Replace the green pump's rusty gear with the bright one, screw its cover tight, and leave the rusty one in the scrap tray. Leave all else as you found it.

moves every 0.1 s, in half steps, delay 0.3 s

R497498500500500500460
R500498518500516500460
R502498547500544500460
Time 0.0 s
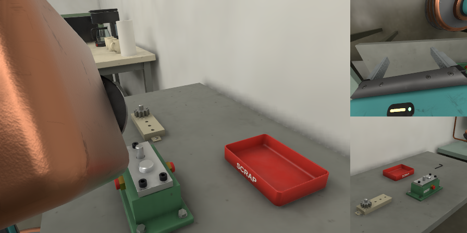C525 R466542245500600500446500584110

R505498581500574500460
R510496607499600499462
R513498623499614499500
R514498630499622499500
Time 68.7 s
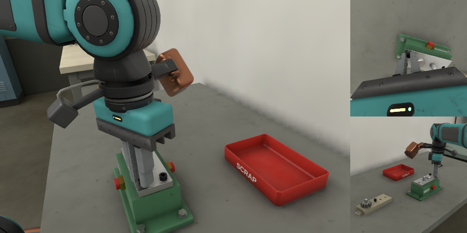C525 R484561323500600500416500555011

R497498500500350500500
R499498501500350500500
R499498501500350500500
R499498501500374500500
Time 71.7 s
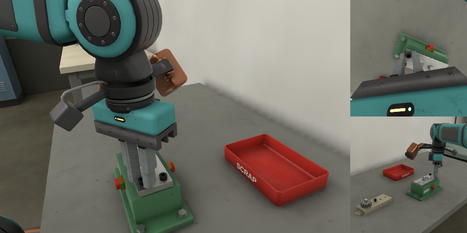C525 R484561323499600500421500561019

R497498500500648500500
R497498500500650500500
R497498500499650499500
R497498500497650500500
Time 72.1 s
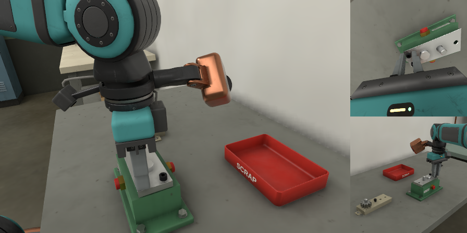C525 R484561323500600500489500599019

R499498501497650500500
R499498501500650500500
R499498501500650500500
R497498500500650500500
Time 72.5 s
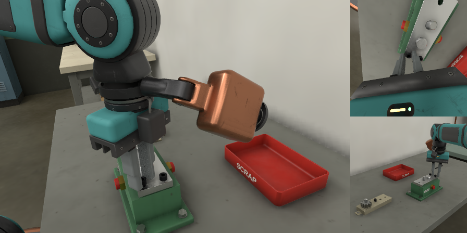C525 R484561323500600500564500577019

R497498500499650501500
R497498500499650501500
R497498500499648501500
R499498501500648500500
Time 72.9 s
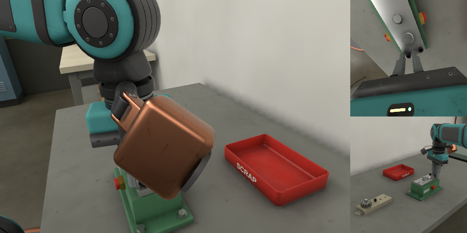C525 R484561323500600500600500507019

R499498501500626500500
R499498501500584500500
hold
R497498500
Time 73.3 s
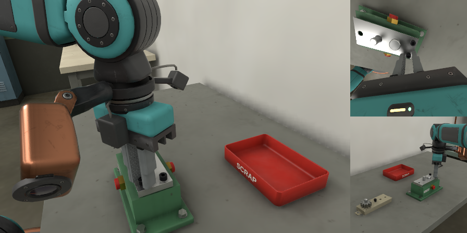C525 R484561323500600500574500433019

R497498500500504500481
hold
hold
hold
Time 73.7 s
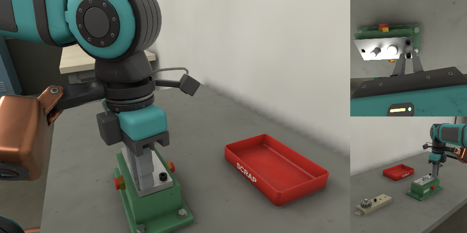C525 R485561323500600500554500416019

R497498500500474500500
R497498500500430500500
R497498500500388500500
R497496500500362500500
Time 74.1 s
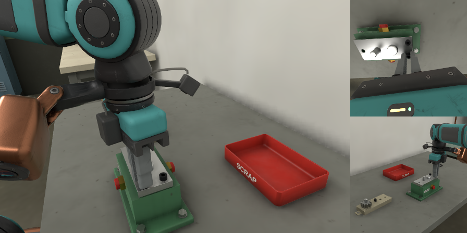C525 R485561323500600500554500416012

R497496500500352500500
R497496500500348500500
R497496500500346500500
R497496500501344499500
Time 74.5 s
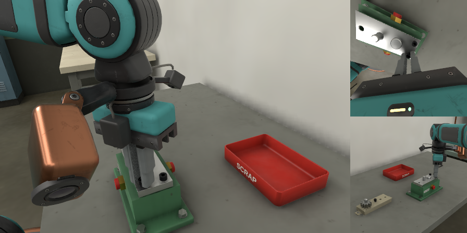C525 R484561323500600500591500458012

R497496500501344499500
R497496500501344499500
R497496500501346499500
R499494501501346499500
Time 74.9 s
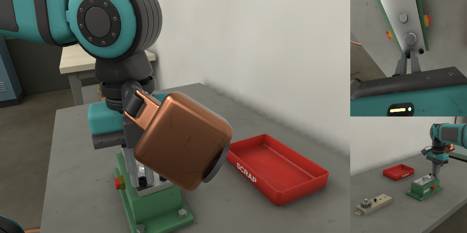C525 R484561323499600500592501539012

R499494501501346499500
R499494501501344499500
R499494501501344499500
R499494501501344499500
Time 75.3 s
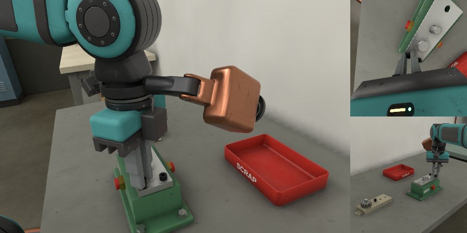C525 R484561323500600499533501594012

R499494501503346500500
R499494501501346501500
R499494501501346501500
R499492501501344501500
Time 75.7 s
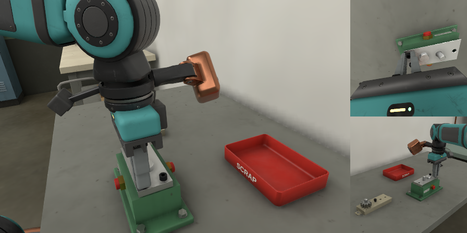C525 R484561323500600499452501588012

R499492501501344501500
R499492501501344501500
R499492501500370500500
R497496500500414500500
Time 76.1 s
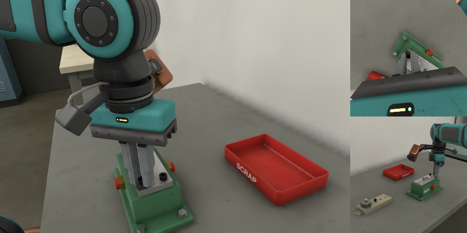C525 R484561323500600500403500524012

R497498500
hold
hold
hold
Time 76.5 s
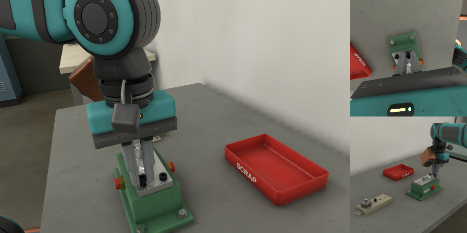C525 R484560323500600500408500460012

hold
R497488500
R497476500
R497460500
R497446505
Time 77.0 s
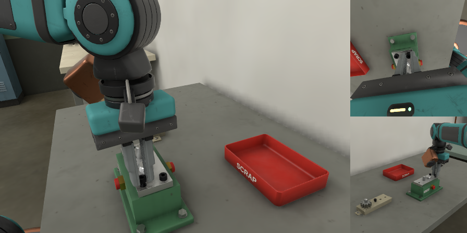C525 R484560323500600500410500456012

R496434525
R493432552
R489448587500502500500
R486474617
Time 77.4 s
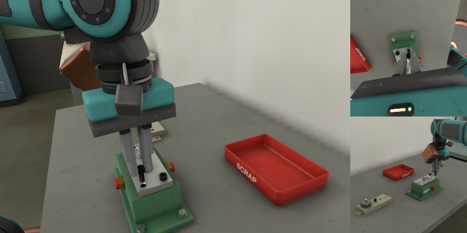C525 R484555324500600500410500456012

R485494634
R484504641501502499500
R484508644
R484508644503504500500
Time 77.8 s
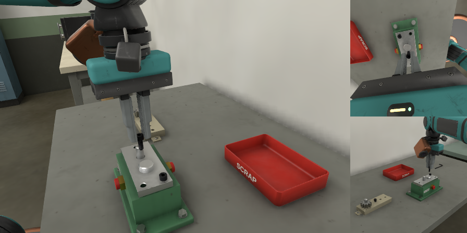C525 R483547337500600499410499457012

R484510644
R484510644
R485510645503502500500
R485508645
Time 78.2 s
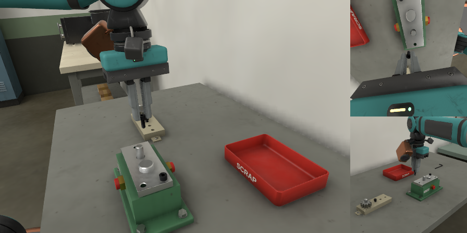C525 R481549359500600499409500459012

R483510646503502500500
R482514642501502499500
R484538627
R489562604503502500500
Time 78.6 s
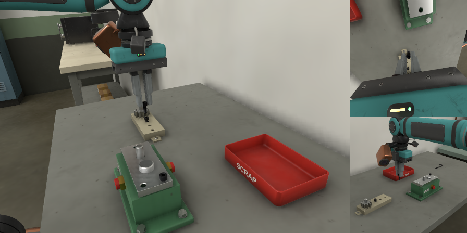C525 R480550381500600499408500460012

R492576569503502500500
R494576538
R495554515
hold
